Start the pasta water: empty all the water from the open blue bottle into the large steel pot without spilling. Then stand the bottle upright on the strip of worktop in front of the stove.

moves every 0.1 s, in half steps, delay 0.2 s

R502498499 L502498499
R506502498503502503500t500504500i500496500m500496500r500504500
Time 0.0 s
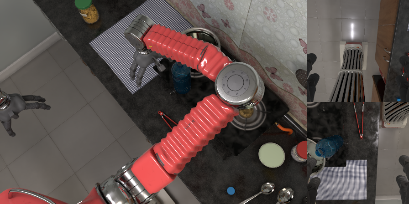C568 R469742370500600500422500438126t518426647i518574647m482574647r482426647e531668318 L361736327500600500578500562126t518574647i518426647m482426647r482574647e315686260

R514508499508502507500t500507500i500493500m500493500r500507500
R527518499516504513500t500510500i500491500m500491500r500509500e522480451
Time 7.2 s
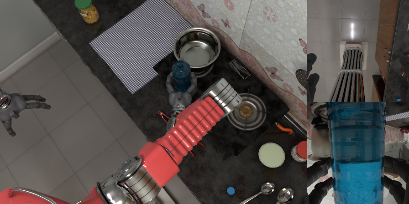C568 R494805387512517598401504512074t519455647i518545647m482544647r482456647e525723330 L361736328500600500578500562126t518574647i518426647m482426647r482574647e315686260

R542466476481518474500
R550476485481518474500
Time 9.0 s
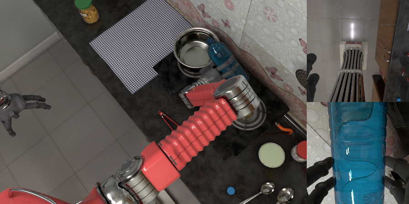C568 R541792396565529571440576525074t519457647i518546647m482545647r482457647e534705325 L361736328500600500578500562126t518574647i518426647m482426647r482574647e315686260

hold
hold
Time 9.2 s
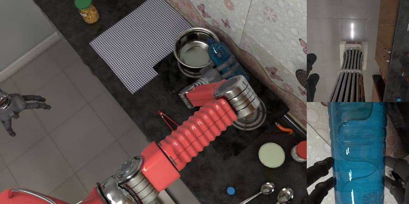C568 R541792396565529571440576525074t519457647i518546647m482545647r482457647e534705325 L361736327500600500578500562126t518574647i518426647m482426647r482574647e315686260

R497492497i500473496m500474496
hold
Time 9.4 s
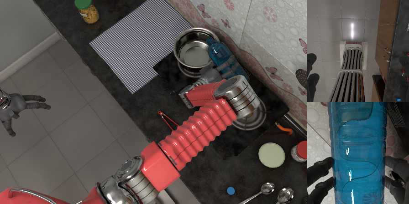C568 R540792396565529571440576525074t519457647i518546647m482545647r482457647e534705325 L361736327500600500578500562126t518574647i518426647m482426647r482574647e315686260

hold
hold
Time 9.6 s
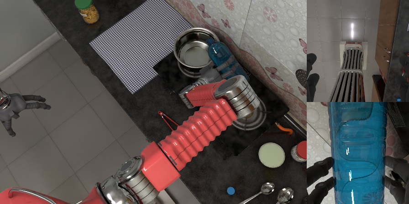C568 R540792396565528571440576525074t519457647i518546647m482545647r482457647e534705325 L361736327500600500578500562126t518574647i518426647m482426647r482574647e315686260

R501496494495500494500
R504502492491500489500
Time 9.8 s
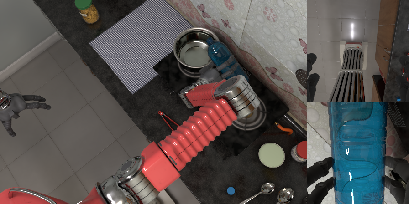C568 R540792396565528571440576525074t519457647i518547647m482545647r482457647e534705325 L361736327500600500578500562126t518574647i518426647m482426647r482574647e315686260

R508516488486500486500
R510526487481500482500
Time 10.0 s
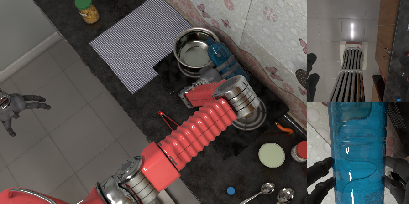C568 R540793395565528570441578523074t519457647i518547647m482545647r482457647e534705325 L361736327500600500578500562126t518574647i518426647m482426647r482574647e315686260

R510520487477500478500
R508502488476500476500t500519497i500469495m500470495r500528495
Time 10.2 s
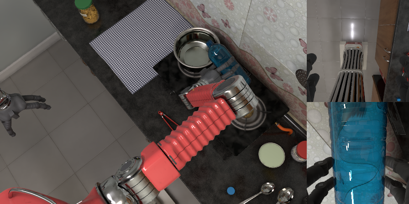C568 R542796394567529569446582518074t519457647i518547647m482545647r482457647e533707325 L361736327500600500578500562126t518574647i518426647m482426647r482574647e315686260

R506492488478500479500
R502488490482500484500
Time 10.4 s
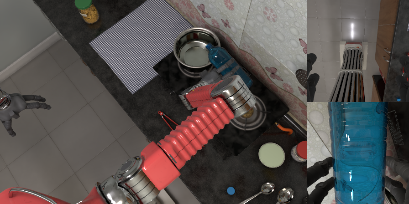C568 R543798393569529566453588511074t519457647i518547647m482546647r482458647e532709326 L361736328500600500578500562126t518574647i518426647m482426647r482574647e315686260

R502488493486500486500
R503488495490500490500
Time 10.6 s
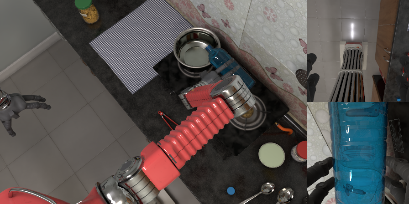C568 R543798392571529564459591504073t519458647i518547647m482546647r482458647e532709327 L361736327500600500578500562126t518574647i518426647m482426647r482574647e315686260

R502488496494500492500
R500488497495500494500
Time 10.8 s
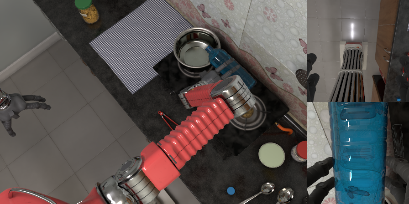C568 R544797392572529562463593499073t519458647i518547647m482546647r482458647e532709327 L361736327500600500578500562126t518574647i518426647m482426647r482574647e315686260

R499488496495500494500
R499488496495500494500
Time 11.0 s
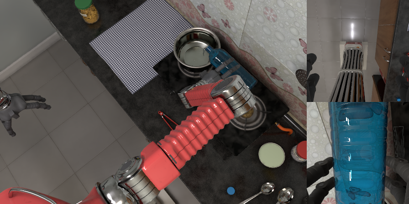C568 R544797392573529562465594497073t519458646i518547647m482546647r482458647e532709326 L361736327500600500578500562126t518574647i518426647m482426647r482574647e315686260

R500490497495500494500
R500492497496500495500
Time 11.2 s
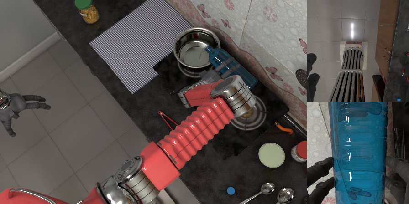C568 R544796392574528561468594495073t519458646i518547647m482546647r482458647e532709326 L361736327500600500578500562126t518574647i518426647m482426647r482574647e315686260

R500492497497500497500
R499490496497500497500
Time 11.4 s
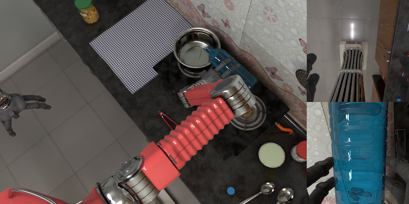C568 R544796392574528561469595494073t519458646i518547647m482546647r482458647e532709326 L361736327500600500578500562126t518574647i518426647m482426647r482574647e315686260

R500490497497500497500
R500490497497500497500
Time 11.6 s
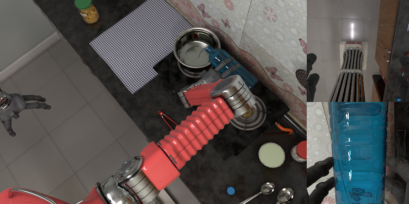C568 R544796392574528561469595493073t519458646i518547647m482546647r482458647e532709326 L361736327500600500578500562126t518574647i518426647m482426647r482574647e315686260

R500492497496500495500
R499492496
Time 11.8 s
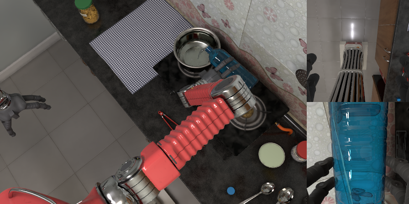C568 R544795392575528560470595492073t519458646i518547647m482546647r482458647e532708326 L361736327500600500578500562126t518574647i518426647m482426647r482574647e315686260

R497492497496500498500
R499490498495500497500
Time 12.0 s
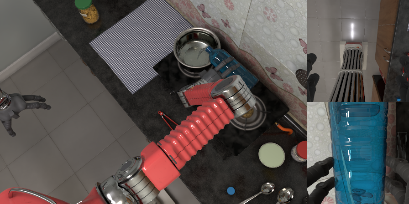C568 R544795391575528560472595491073t519458646i518547647m482546647r482458647e532708326 L361736327500600500578500562126t518574647i518426647m482426647r482574647e315686260

R500490497496500495500
R500490497
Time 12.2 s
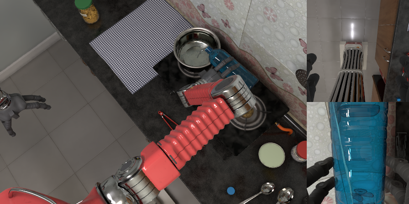C568 R544795391575529560472595490073t519458646i518547647m482546647r482458647e532708326 L361736327500600500578500562126t518574647i518426647m482426647r482574647e315686260

R500490497496500495500
hold
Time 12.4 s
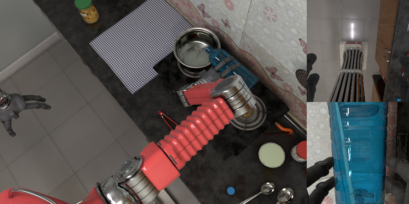C568 R544795391575528559473596489073t519458646i518547647m482546647r482458647e532708326 L361736327500600500578500562126t518574647i518426647m482426647r482574647e315686260

R497490497496500495500
R497490497496500495500
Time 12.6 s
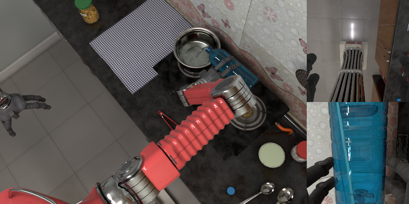C568 R545794391576528559475596487073t519458646i518547647m482546647r482458647e532708326 L361736327500600500578500562126t518574647i518426647m482426647r482574647e315686260

R499492498496500495500
R500492497496500495500
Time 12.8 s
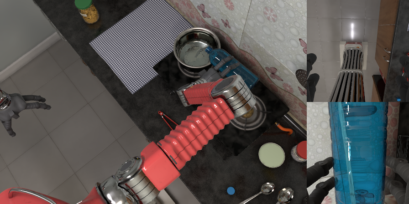C568 R544794391576528559476596486073t519458646i518547647m482546647r482458647e532708326 L361736327500600500578500562126t518574647i518426647m482426647r482574647e315686260

hold
R500490497497500497500
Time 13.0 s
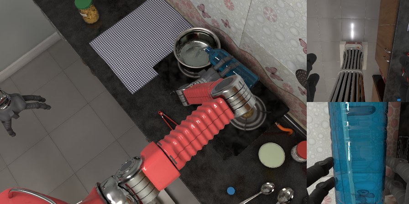C568 R544794391577527558477596485073t519458646i518547647m482546647r482458647e532708326 L361736327500600500578500562126t518574647i518426647m482426647r482574647e315686260

R500490497496500498500
R499492498496500498500
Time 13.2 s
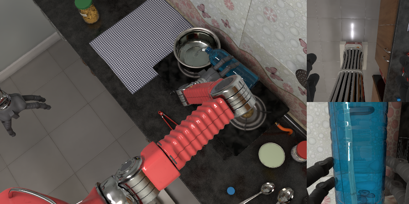C568 R544794391577527558478596484073t519458646i518547647m482546647r482458647e532708326 L361736327500600500578500562126t518574647i518426647m482426647r482574647e315686260

R499492498497500497500
hold
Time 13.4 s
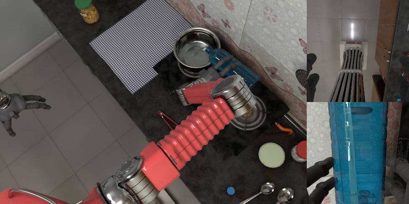C568 R545793391577528558478596483073t519458646i518547647m482546647r482458647e532708326 L361736327500600500578500562126t518574647i518426647m482426647r482574647e315686260

R500492497497500497500
hold
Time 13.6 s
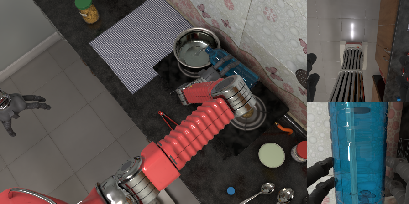C568 R544793391577527557479596482073t519458646i518547647m482546647r482458647e532708326 L361736327500600500578500562126t518574647i518426647m482426647r482574647e315686260

R499492496497500497500
R499492496497500497500
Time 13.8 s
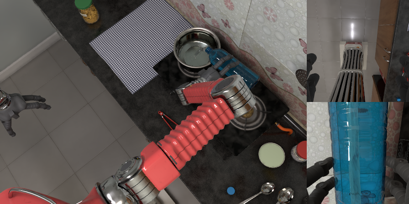C568 R544793391577527557480596481073t519458646i518547647m482546647r482458647e532708326 L361736327500600500578500562126t518574647i518426647m482426647r482574647e315686260

R499492498497500497500
R499492498497500497500
